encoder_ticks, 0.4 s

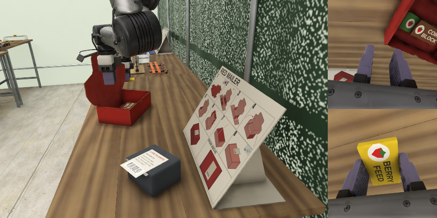R joints 39 48 -102 70 63 -34 17, 354 -402 872, 0 0 -100, 40 -92 0, 51. L joints -32 15 -38 125 -8 -91 59, 118 105 1017, 0 0 -100, 33 -94 0, 28. Torso joints 681. Base. Camera -438 883 1277, 36 -85 -39, -92 -38 -4
2489,2596,893,2848,2764,1663,2239,51,1686,2222,1620,3471,1953,1014,2717,28,681,0,0,2048

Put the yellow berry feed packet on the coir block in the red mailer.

2480,2618,886,2918,2685,1651,2288,48,1684,2223,1620,3471,1953,1015,2718,28,681,0,0,2049
